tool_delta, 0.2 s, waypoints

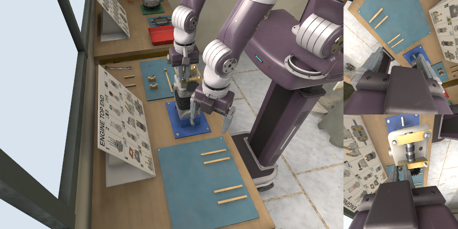R 32 519 643, -1 100 0, 98 0 21, 15. L 104 505 419, 0 100 0, -83 0 56, 94. Base. Camera 787, -2 75 66, 100 2 0

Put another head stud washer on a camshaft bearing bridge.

R500500502500500500498 L500500500 B500500500
